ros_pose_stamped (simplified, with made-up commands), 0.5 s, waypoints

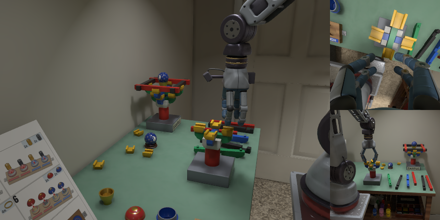R 581 -95 986, 0 1 -100, 29 -96 -1, 42, tips 18 -29 146, 18 29 146, -18 29 147, -18 -29 147. Base. Camera 494 672 1263, 35 -88 -32, -93 -36 -2
pose: {position: {x: 0.5810, y: -0.0950, z: 0.9855}, orientation: {x: -0.989, y: -0.147, z: 0.000, w: 0.006}}
gripper: {position: 0.0421}
thumb: {thumb_x: 0.0184, thumb_y: -0.0290, thumb_z: 0.1464}
index: {index_x: 0.0184, index_y: 0.0291, index_z: 0.1464}
middle: {middle_x: -0.0184, middle_y: 0.0294, middle_z: 0.1468}
ring: {ring_x: -0.0184, ring_y: -0.0290, ring_z: 0.1465}
base: {forward: 0.0000, left: 0.0000, turn_left: 0.000}

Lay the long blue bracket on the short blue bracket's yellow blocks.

pose: {position: {x: 0.6099, y: -0.0665, z: 1.0036}, orientation: {x: -0.917, y: -0.398, z: -0.001, w: 0.006}}
gripper: {position: 0.0423}
thumb: {thumb_x: 0.0184, thumb_y: -0.0282, thumb_z: 0.1459}
index: {index_x: 0.0184, index_y: 0.0292, index_z: 0.1462}
middle: {middle_x: -0.0184, middle_y: 0.0298, middle_z: 0.1470}
ring: {ring_x: -0.0184, ring_y: -0.0290, ring_z: 0.1463}
base: {forward: 0.0001, left: 0.0000, turn_left: 0.000}
